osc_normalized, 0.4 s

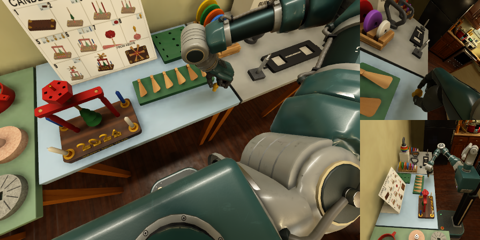R 379 -297 882, -1 0 -100, -23 -97 1, 8, tips 15 30 124, 15 64 125, 6 44 70, -10 41 62, -21 40 56. Base. Camera 108 -29 1325, 38 -16 -91, -40 -92 0

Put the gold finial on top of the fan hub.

[0.044, 0.454, 0.523, -0.007, 0.004, 0.329, 1.00, 0.000, 0.000, 0.000, 0.000, 0.000, 0.000, 0.000, 0.000, 0.000, 0.000, 0.000, 0.000, 0.000, 0.000, 0.000, 0.000, 0.000, 0.000]
